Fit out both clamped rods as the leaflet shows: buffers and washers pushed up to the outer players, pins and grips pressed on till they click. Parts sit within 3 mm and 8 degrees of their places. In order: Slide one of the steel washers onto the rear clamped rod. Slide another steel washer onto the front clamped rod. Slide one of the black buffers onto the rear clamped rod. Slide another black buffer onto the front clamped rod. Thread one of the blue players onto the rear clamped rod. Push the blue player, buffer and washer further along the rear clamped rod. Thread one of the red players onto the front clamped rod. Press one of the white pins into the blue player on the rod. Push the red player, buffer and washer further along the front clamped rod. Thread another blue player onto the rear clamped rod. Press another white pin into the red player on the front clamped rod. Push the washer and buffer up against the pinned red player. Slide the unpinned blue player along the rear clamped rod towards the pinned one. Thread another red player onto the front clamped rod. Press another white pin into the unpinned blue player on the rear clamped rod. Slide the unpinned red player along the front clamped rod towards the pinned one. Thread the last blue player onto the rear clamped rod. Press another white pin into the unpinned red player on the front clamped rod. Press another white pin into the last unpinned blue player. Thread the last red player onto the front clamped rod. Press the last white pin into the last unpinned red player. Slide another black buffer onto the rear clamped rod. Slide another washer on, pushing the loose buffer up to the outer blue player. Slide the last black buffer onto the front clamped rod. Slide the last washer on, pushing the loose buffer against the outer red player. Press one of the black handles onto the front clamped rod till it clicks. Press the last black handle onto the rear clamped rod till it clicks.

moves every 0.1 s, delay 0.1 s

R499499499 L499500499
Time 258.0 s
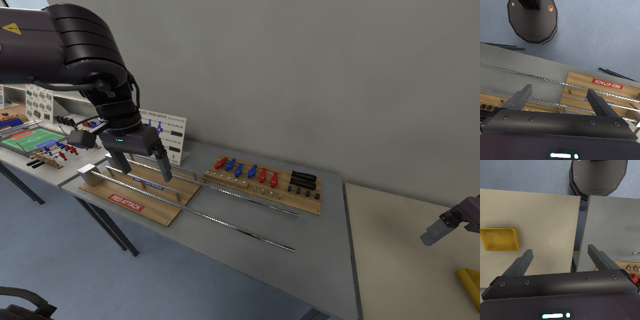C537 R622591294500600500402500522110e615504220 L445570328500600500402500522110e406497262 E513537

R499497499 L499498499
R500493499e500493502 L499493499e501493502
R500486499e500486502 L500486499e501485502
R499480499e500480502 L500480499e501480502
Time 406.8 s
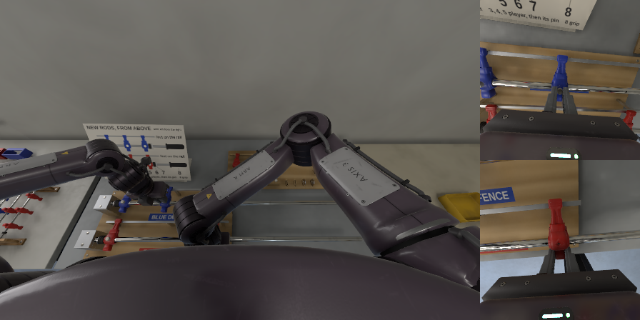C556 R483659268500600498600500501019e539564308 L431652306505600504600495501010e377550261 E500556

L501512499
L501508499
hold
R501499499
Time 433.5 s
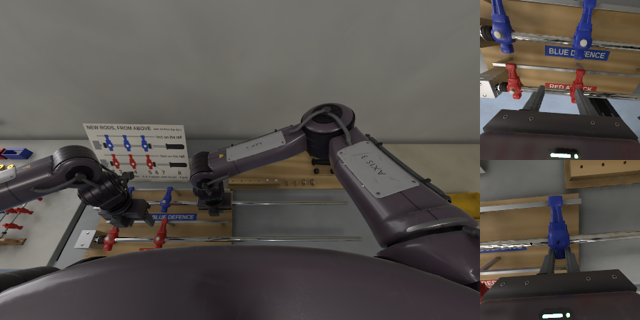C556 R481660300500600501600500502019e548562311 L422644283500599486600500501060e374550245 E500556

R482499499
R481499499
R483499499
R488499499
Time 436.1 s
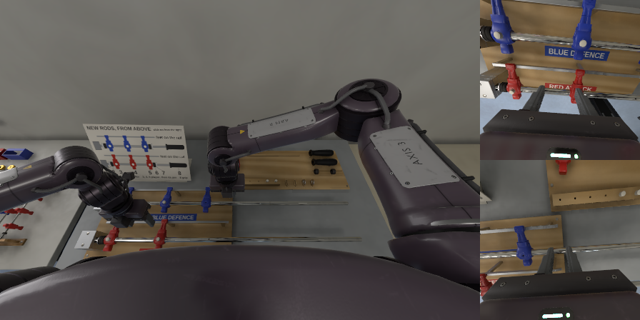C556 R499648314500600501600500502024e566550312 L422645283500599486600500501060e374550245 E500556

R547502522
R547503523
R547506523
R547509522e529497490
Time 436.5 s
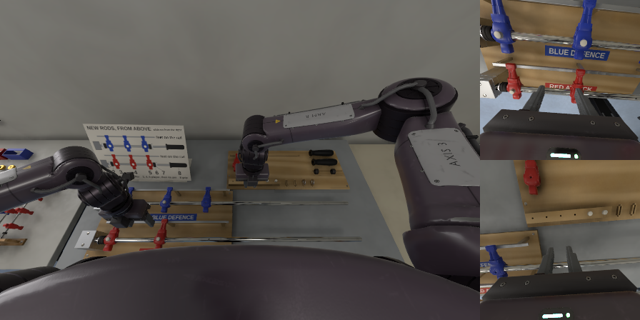C556 R519650324500600501600500502024e584548309 L422645283500599486600500501060e374550245 E500556

R547512522500501500500e525498490
R545514522
R543516520
R538519518500500500500
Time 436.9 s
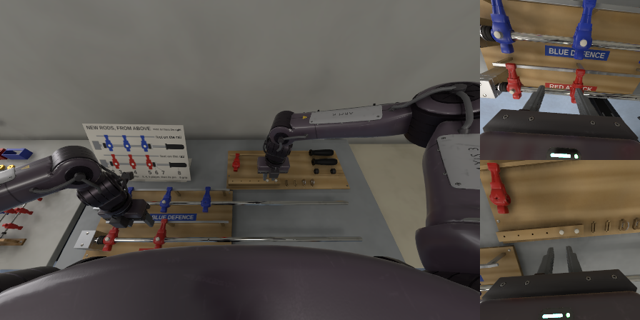C556 R538656334500600500600500501024e595548305 L422644283500599486600500501060e374550244 E500556

R526520512
R512519505
R504512501
hold
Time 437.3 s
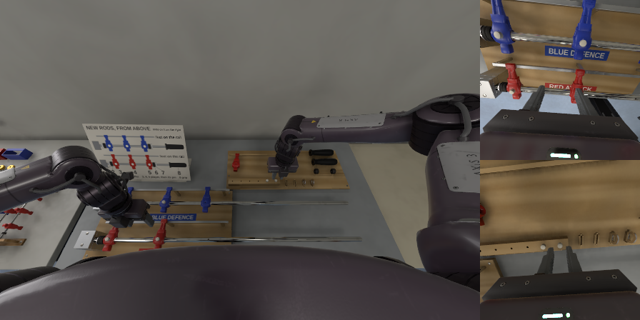C556 R545664338500600500600500501024e596552304 L421644283500599486600500501060e373550244 E500556

hold
R500499498500500500500
R501500499
R500508499
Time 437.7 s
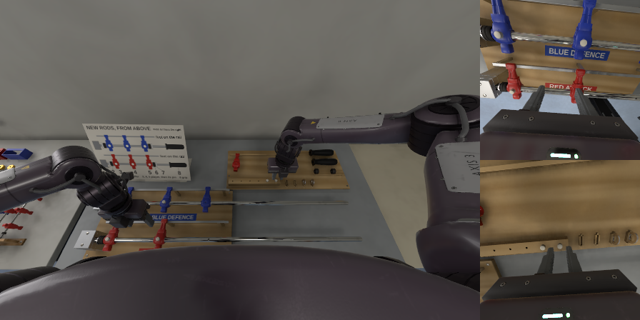C556 R545664338500600500600500501024e596552304 L421644283500599486600500501060e373550244 E500556

R500516499
R501516499
R501511498
R500505499
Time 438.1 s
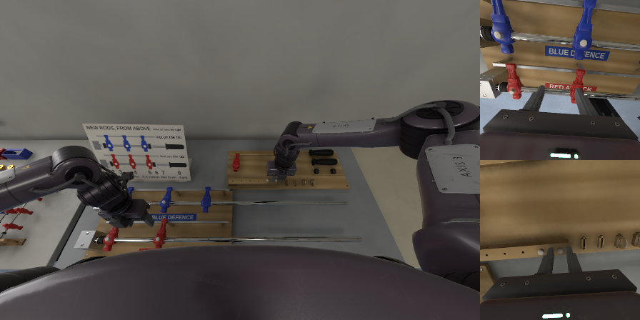C556 R545670338500600500600500501024e595555304 L422644283500599486600500501060e374550244 E500556

hold
hold
R501499499500500500476
hold
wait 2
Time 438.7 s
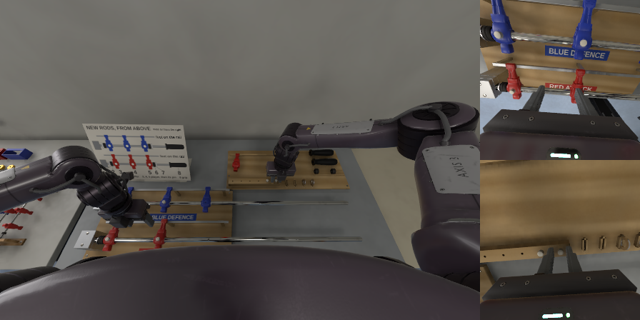C556 R545671338500600500600500501020e594556305 L422644283500599486600500501060e374550244 E500556

hold
hold
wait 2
R501495499
R501490499
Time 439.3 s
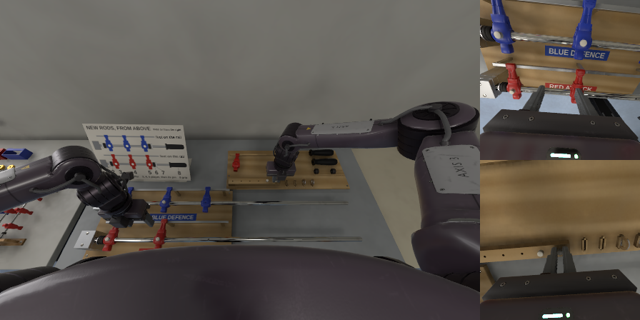C556 R545670338500600500600500501010e594555304 L421644283500599486600500501060e373550244 E500556

R501486499
R501482499
R501471499
R499461498e506477497
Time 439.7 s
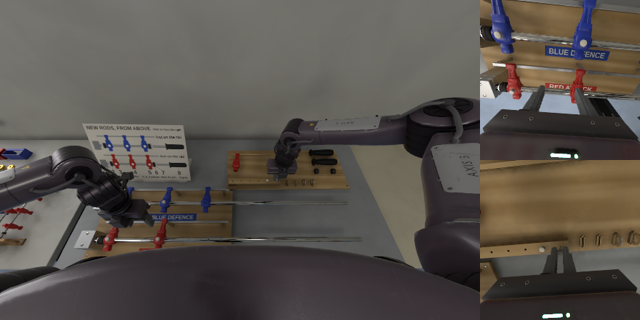C556 R545663338500600500600500501010e597551303 L422644283500599486600500501060e374550244 E500556

R494456496e503474498
R488458493
R482471491
R479486490
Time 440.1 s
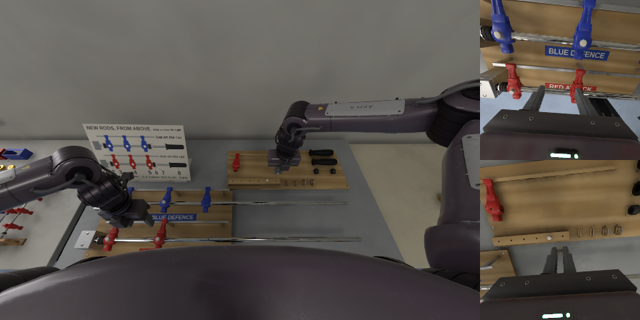C556 R541646336500600501600500501010e598542303 L421644283500599486600500501060e373550244 E500556

R476494489
R472497487
R463499483
R455500479
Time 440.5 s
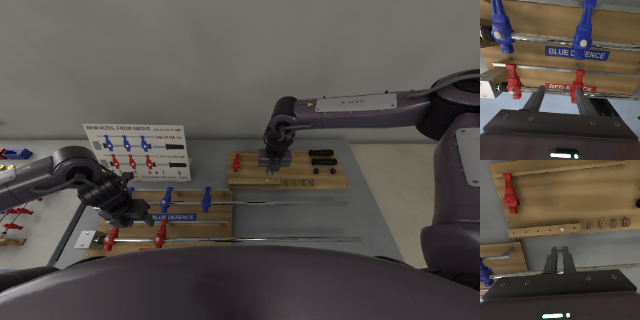C556 R529643331500600500600500501010e590542307 L421644283500599486600500501060e373550244 E500556

R450501478
R450502479e457505512
R451503478e454506509
R451502478e455507506 Le500500502
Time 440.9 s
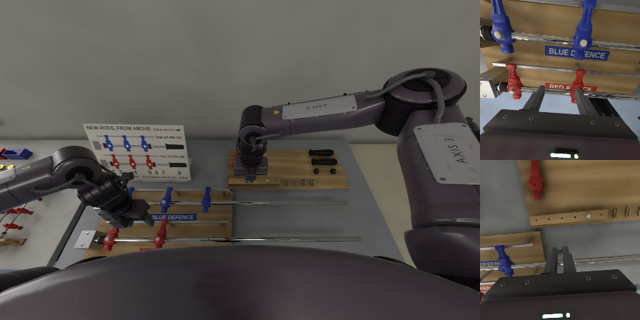C556 R507644322500600500600500501010e571545312 L422644283500599486600500501060e374551244 E500556

R451502478
R451502479e451502500
R452503478e449497496
R454501479e452498493
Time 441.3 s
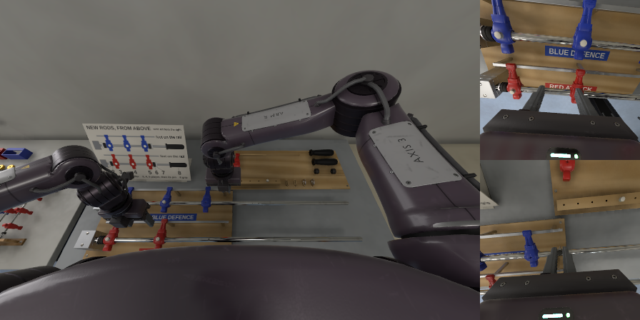C556 R485645312500600500600500501010e550545312 L422644283500599486600500500060e374550244 E500556

R464501483
R476501488
R489500494
hold
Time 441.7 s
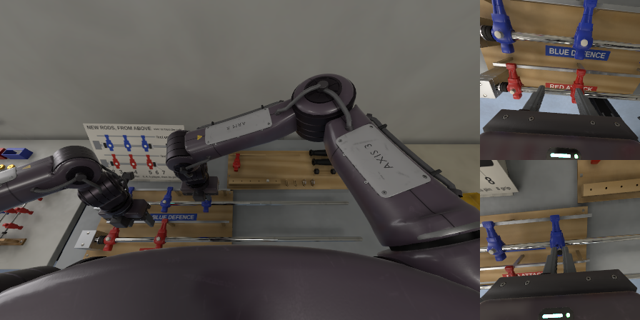C556 R471646306500600500600500501010e539547309 L422644283500599486600500501060e375550245 E500556

hold
hold
R501500499
hold
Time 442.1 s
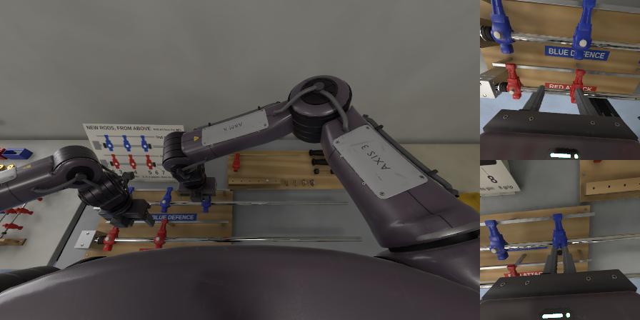C556 R471646306500600500600500501010e539547309 L422644283500599486600500500060e374550245 E500556

hold
hold
hold
R501502500
R501505500
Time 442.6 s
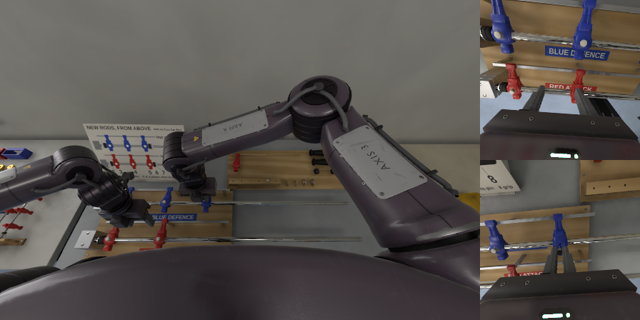C556 R471647306500600500600500501010e539548309 L422644283500599486600500501060e374550245 E500556

R501506499
R501504499
R501503499
R501503499
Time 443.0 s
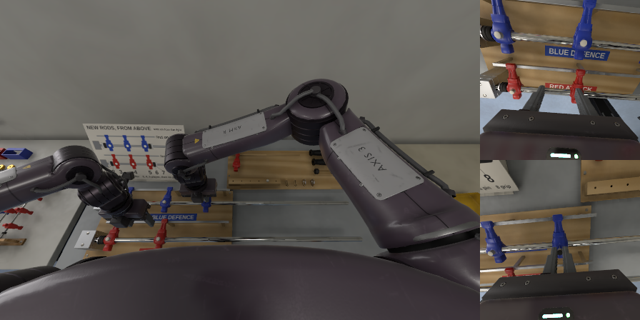C556 R471649307500600500600500501010e538549309 L422644283500599486600500501060e374550245 E500556

R501504498
R501504499
R501505499
R501507499
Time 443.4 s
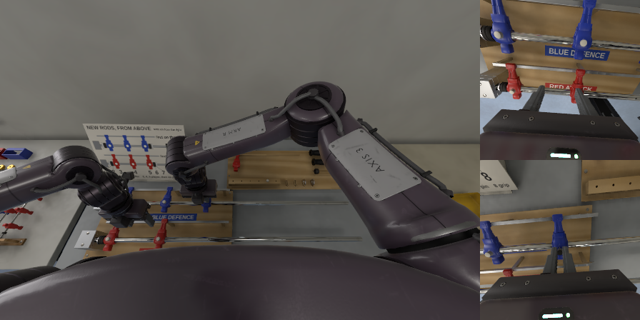C556 R471651306500600500600500501010e538550309 L422644283500599486600500501060e374550245 E500556

R501509499
R501510499
R501510499
R501511499
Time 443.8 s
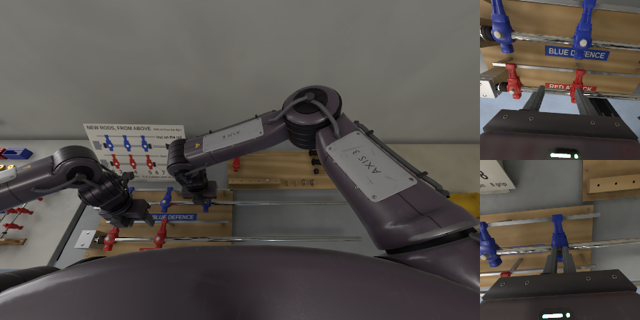C555 R471654307500600500600500501010e537552309 L422644284500599486600500501060e374550245 E500556

R501508500
hold
hold
hold
R501502499
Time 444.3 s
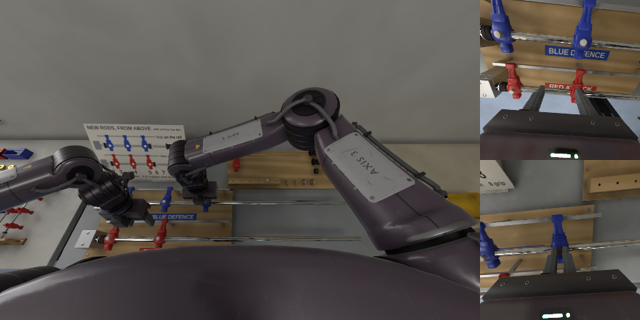C555 R471654307500600500600500501010e537552309 L422644284500599486600500501060e374550246 E500556

R501499499
R501498499
hold
hold
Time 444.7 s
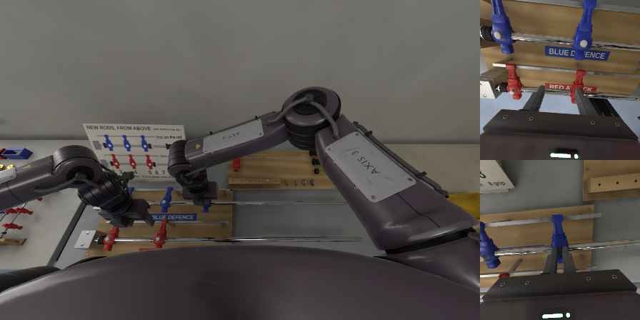C556 R471654306500600500600500501010e538552309 L422644283500599486600500500060e374550245 E500556

R501498499500500500514
hold
hold
hold
hold
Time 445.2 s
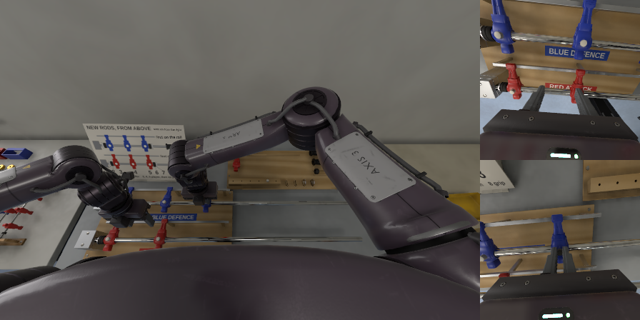C556 R471654306500600500600500501017e537552309 L422644283500599486600500501060e374550245 E500556

R501499499
R502494501
R504486503
R509484512
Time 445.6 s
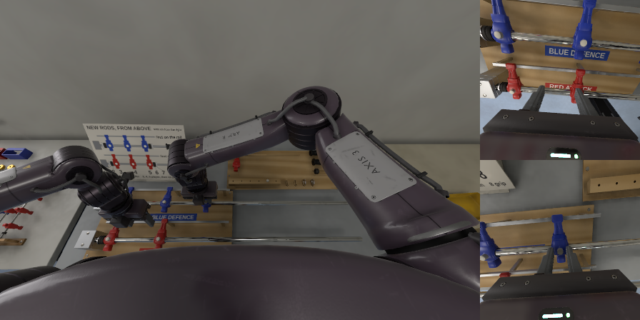C556 R472651307500600500600500501024e539550309 L422644283500599486600500501060e374550245 E500556

R517489525500502500500
R523496535499503500507
R526503541
R527508542499502501500
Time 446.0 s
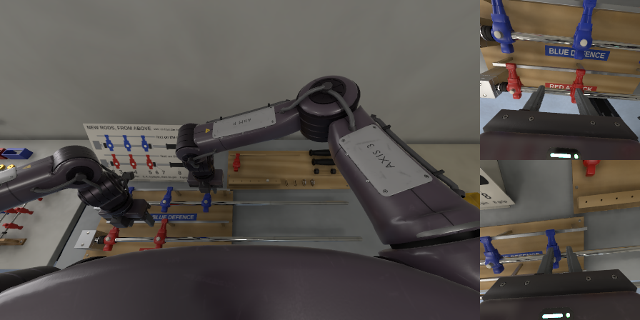C556 R479649319500600499600500498024e546548311 L422644283500599486600500501060e374550245 E500556

R527511542499503501500
R527514541499502500500
R526515541499502500500
R525517539500503500500
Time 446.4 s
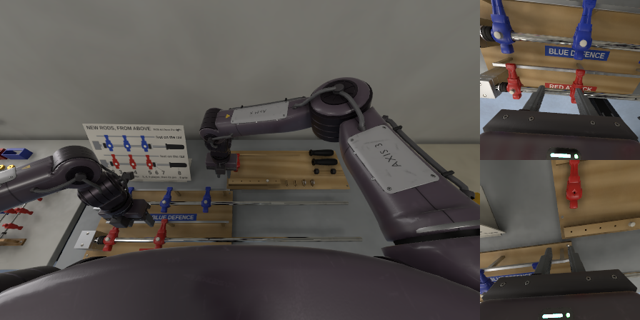C556 R490654338500600497600500495031e550551312 L422644283500599486600500501060e374550244 E500556

R525519537500503500500
R519519529
R510519515
R504515504
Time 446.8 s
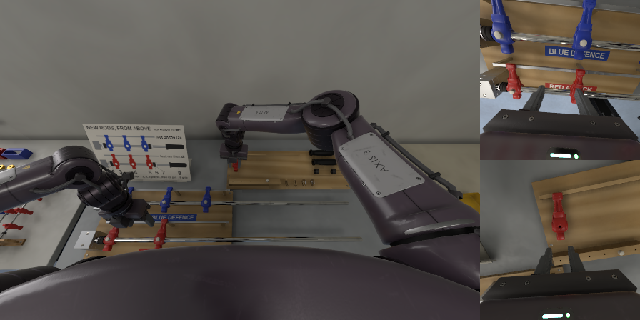C556 R498663353500600496600500492031e547558311 L422644283500599486600500501060e374550244 E500556

R502507500
hold
R501499498500500500500
hold
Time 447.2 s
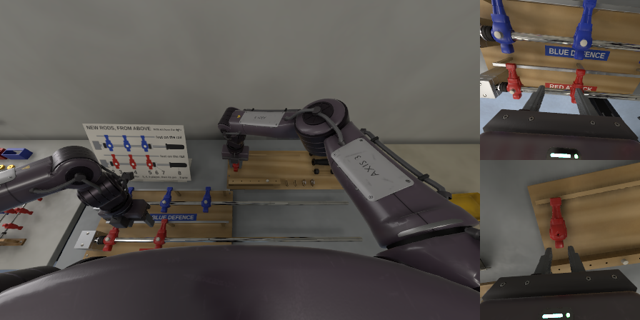C556 R499666354500600496600500492031e547559311 L422644283500599486600500501060e374550244 E500556

R501499499
hold
hold
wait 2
R502499498
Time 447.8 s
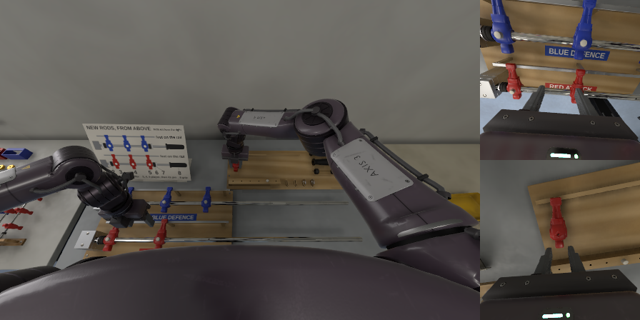C556 R499666354500600496600500492031e546559310 L422644283500599486600500501060e374550244 E500556

hold
hold
R501498498
hold
R501500499
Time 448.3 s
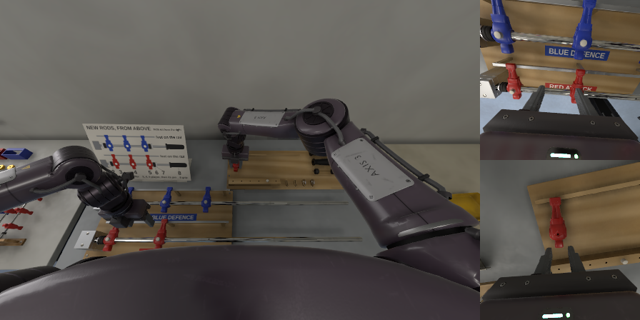C556 R499666353500600496600500492031e547559311 L422644283500599486600500501060e374550244 E500556

R500507499500501500500
R499514499
R500518499
R501518499
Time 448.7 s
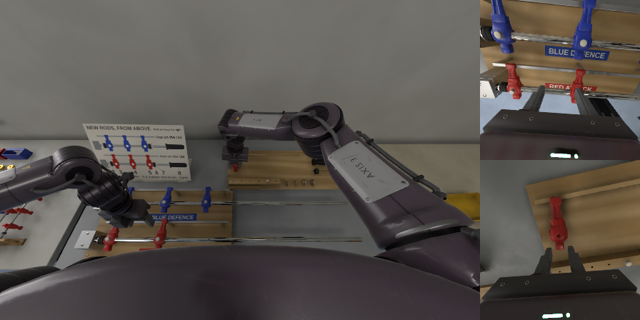C556 R499670354500600496600500491031e543563309 L422644283500599486600500501060e374550244 E500556

R501514499
R501508499
R501503499
hold
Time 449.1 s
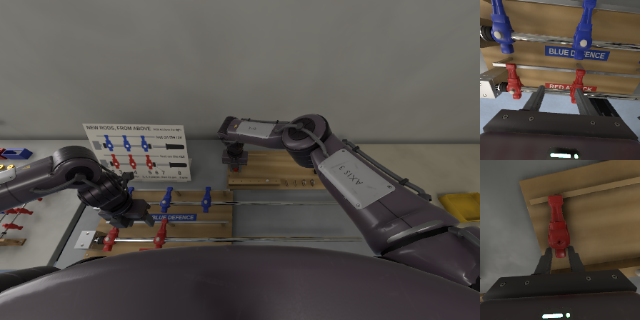C556 R499676354500600496600500491031e541567308 L422644283500599486600500501060e374550244 E500556

hold
R502499498500501500480
R502499498
hold
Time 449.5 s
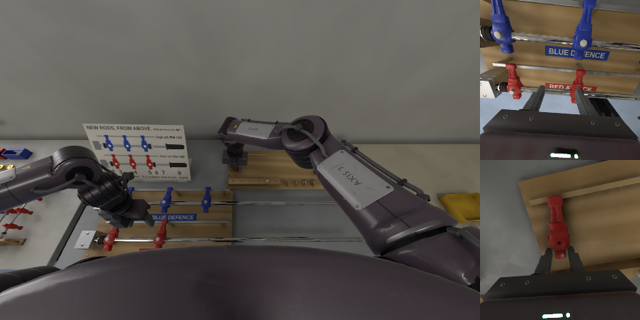C556 R499676354500600496600500490020e541567307 L422644283500599486600500501060e374550244 E500556

hold
hold
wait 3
R501491498
R502481498
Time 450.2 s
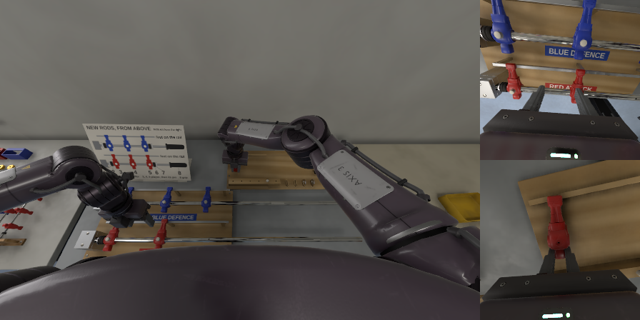C556 R498675354500600496600500491019e542566308 L422644283500599486600500501060e374550244 E500556

R507470497
R514466495
R529474491500499500500
R542486487
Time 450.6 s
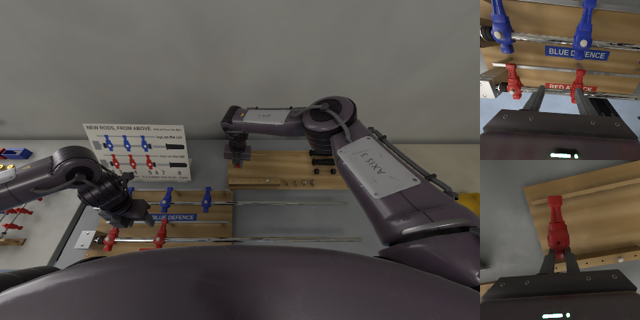C556 R505663352500600496600500491019e555556312 L422644283500599486600500501060e374550244 E500556

R550494485
R553498484499499500500
R553499483
R553499483500499500500
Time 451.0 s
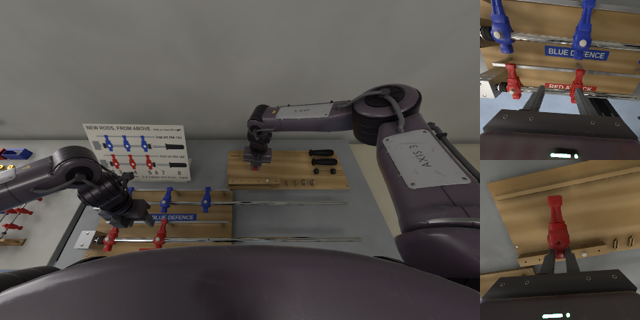C556 R527661346500600496600500492019e578551311 L422644283500599486600500501060e374550244 E500556

R553499484
R553499484500499500500
R553498484
R553499484500499500500
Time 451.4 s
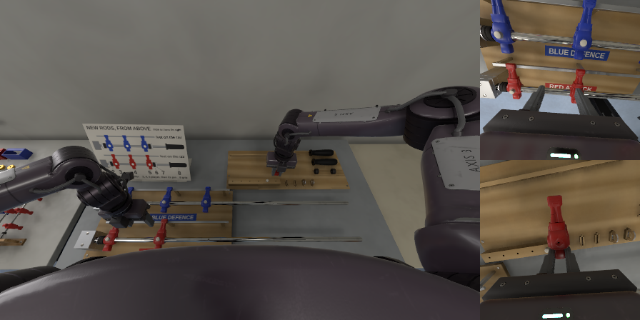C556 R550661339500600496600500494019e598548303 L422644283500599486600500501060e374550244 E500556

R553499484
R553499484500499500500e536500472
R553499484e533502470
R552499484499499500500e532507467 Le499499503
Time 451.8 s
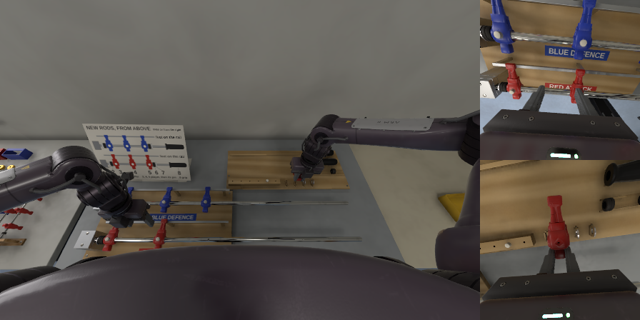C556 R573660333499600496600500495019e614547290 L421644283500599486600500501060e373550244 E500556

R552499484e529512464
R553500484500499500500
R553499484
R553498484
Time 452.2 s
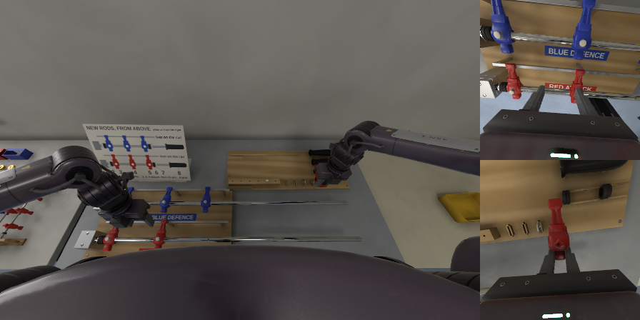C556 R599660325499600496600501497019e626550274 L421644283500599486600500501060e373550245 E500556

R552499484500499499500
R550499482
R544499473500499500500
R536499463500499500500
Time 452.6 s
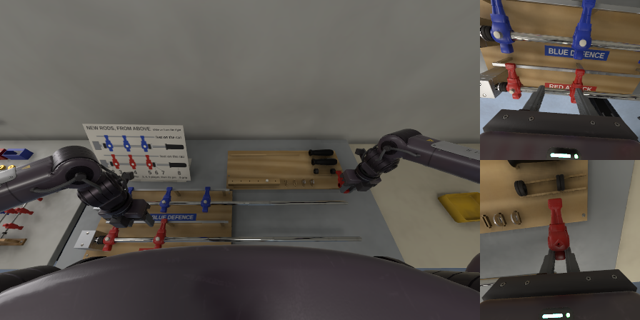C556 R618660318500600496600500498019e632550259 L421644283500599486600500501060e373550244 E500556

R522499453
R509499447500499500500
R502499445
R500499445500499500500
